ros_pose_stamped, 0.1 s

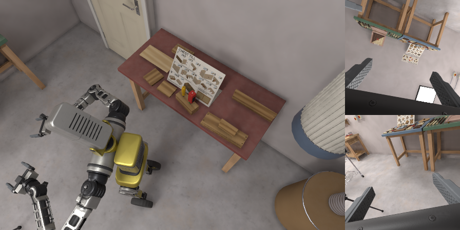R 622 -87 234, 94 19 -30, 18 -98 -7, 110. L 490 220 385, 91 -29 -30, 28 96 -8, 110. Base. Camera -376 298 1580, 9 -42 -90, -98 -18 -2
right_pose: {position: {x: 0.6216, y: -0.0865, z: 0.2335}, orientation: {x: -0.804, y: -0.050, z: -0.587, w: 0.082}}
right_gripper: {position: 0.1100}
left_pose: {position: {x: 0.4903, y: 0.2198, z: 0.3853}, orientation: {x: 0.092, y: 0.801, z: -0.117, w: 0.580}}
left_gripper: {position: 0.1100}
base: {forward: 0.0000, left: 0.0000, turn_left: 0.000}

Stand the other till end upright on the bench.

right_pose: {position: {x: 0.6217, y: -0.0865, z: 0.2335}, orientation: {x: -0.804, y: -0.050, z: -0.587, w: 0.082}}
left_pose: {position: {x: 0.4905, y: 0.2198, z: 0.3853}, orientation: {x: 0.092, y: 0.801, z: -0.117, w: 0.580}}
base: {forward: 0.0198, left: -0.0009, turn_left: -0.065}
